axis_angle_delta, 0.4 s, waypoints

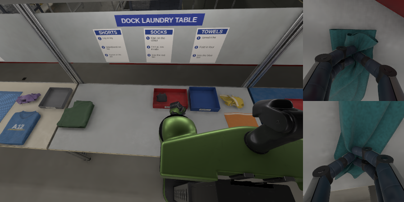R 255 143 23, 0 1 -100, -13 -99 -1, 0, tips 0 -6 146, 12 6 147, -12 4 147. L 530 111 22, 0 0 -100, 34 -94 0, 0, tips 0 9 145, 12 -3 146, -12 -5 146. Base. Camera -112 280 1248, 55 9 -83, 8 -100 -5

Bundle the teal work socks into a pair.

right position: 0.1 -0.1 -0.3; rotation: -0.64 0.09 -0.76 0.8; gripper: 4.5; thumb: 0.0 -2.9 0.0; index: 0.0 2.4 0.0; middle: 0.0 2.7 0.0
left position: 0.0 -0.2 -0.3; rotation: -0.71 0.08 0.70 0.7; gripper: 4.5; thumb: 0.0 2.6 0.0; index: 0.0 -2.8 0.0; middle: 0.0 -2.5 0.1
base: 0.0 0.0 0.0
